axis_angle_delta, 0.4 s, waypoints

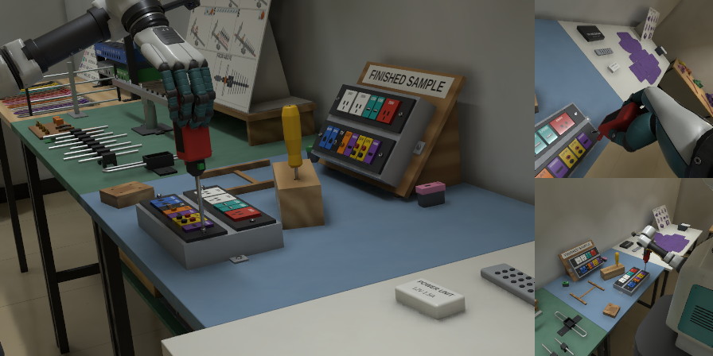R 438 -568 225, -3 -2 -100, 30 -95 1, 35, tips 23 22 124, 20 73 125, 4 71 125, -13 64 121, -27 68 110. Base. Camera 50 -1807 455, 36 90 -25, 91 -40 -10

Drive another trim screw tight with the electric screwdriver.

position: -0.2 0.1 -0.8; rotation: 0.53 0.84 -0.14 0.7; gripper: 2.0; thumb: -0.2 3.0 -0.9; index: 0.0 -1.9 -0.5; middle: 0.1 -0.8 -0.2; ring: 0.0 -0.2 -0.1; little: 0.0 0.0 0.0
base: 0.0 0.0 0.0
